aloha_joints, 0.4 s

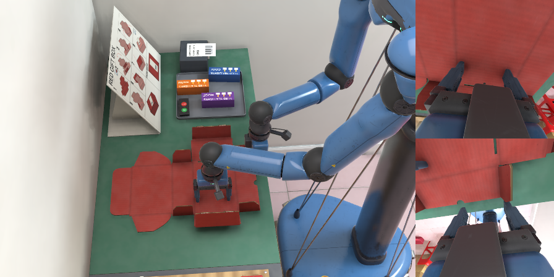R joints -30 -5 104 2 -98 30, 359 -45 50, 0 4 -100, 0 -100 -4, 84. L joints -18 18 68 0 -87 -72, 517 71 15, 0 0 -100, -100 1 0, 91. Torso joints 759. Base. Camera 549 1071 1529, -1 -64 -77, -100 5 -3
[-0.319, 0.321, 1.193, -0.002, -1.518, -1.257, 0.96, -0.521, -0.085, 1.811, 0.037, -1.708, 0.531, 0.89, 0.759, 0.000, 0.000, 0.000]

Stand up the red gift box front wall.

[-0.319, 0.327, 1.137, -0.003, -1.465, -1.255, 0.96, -0.463, -0.011, 1.799, 0.062, -1.767, 0.475, 0.89, 0.758, 0.000, 0.000, 0.000]
